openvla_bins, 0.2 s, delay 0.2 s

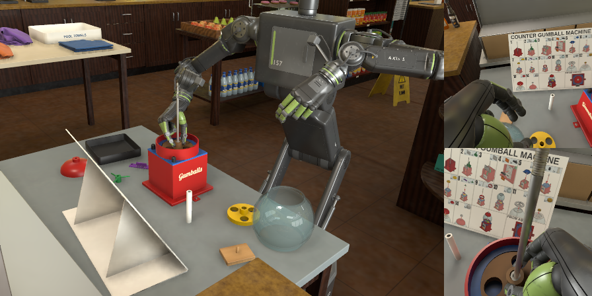R -145 -20 1313, 24 97 1, -83 20 -53, 11, tips 15 28 124, 15 62 126, 7 45 62, -10 43 56, -22 42 51. L 174 -92 1101, -44 63 64, 61 -32 73, 31, tips 15 -24 124, 23 -69 125, 6 -70 125, -10 -40 66, -21 -39 59. Base. Camera 722, 5 -90 -43

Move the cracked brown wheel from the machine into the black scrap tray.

128 121 124 128 128 128 0 128 128 128 128 128 128 128 128 128 128 128 128 128 128 128 128 128 128 128 128 128 82 128 128 128 128 128 128 128 128 128 128 128 128 128 128 128 128 128 128
